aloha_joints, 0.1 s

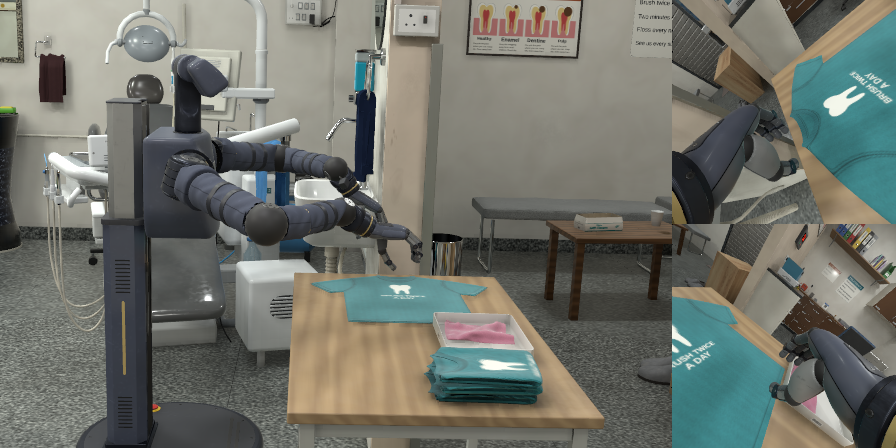R joints 74 54 -84 112 25 -52 70, 623 -182 146, 39 10 -92, 91 14 40, 44, tips 15 18 124, 21 76 125, 4 76 125, -12 77 122, -27 79 109. L joints 80 49 -83 111 50 -75 66, 567 181 132, 0 0 -100, -100 0 0, 44, tips 15 -18 124, 21 -76 125, 4 -76 126, -12 -77 121, -28 -79 109. Torso joints 556. Base. Camera 303 -2349 705, 6 98 -21, 100 -6 3
[1.398, 0.851, -1.446, 1.942, 0.879, -1.314, 1.155, 0.45, 0.015, -0.018, 0.124, 0.021, -0.076, 0.125, 0.004, -0.076, 0.126, -0.012, -0.077, 0.121, -0.028, -0.079, 0.109, 1.297, 0.945, -1.463, 1.952, 0.441, -0.903, 1.225, 0.45, 0.015, 0.018, 0.124, 0.021, 0.076, 0.125, 0.004, 0.076, 0.125, -0.012, 0.077, 0.122, -0.027, 0.079, 0.109, 0.556, 0.000, 0.000, 0.000]

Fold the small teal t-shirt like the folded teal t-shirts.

[1.397, 0.851, -1.447, 1.942, 0.879, -1.313, 1.155, 0.46, 0.015, -0.017, 0.124, 0.021, -0.076, 0.125, 0.004, -0.076, 0.125, -0.013, -0.077, 0.121, -0.028, -0.079, 0.109, 1.290, 0.936, -1.451, 1.953, 0.613, -1.073, 1.185, 0.46, 0.015, 0.017, 0.124, 0.021, 0.076, 0.125, 0.004, 0.077, 0.125, -0.012, 0.077, 0.122, -0.027, 0.079, 0.109, 0.556, 0.000, 0.000, 0.000]
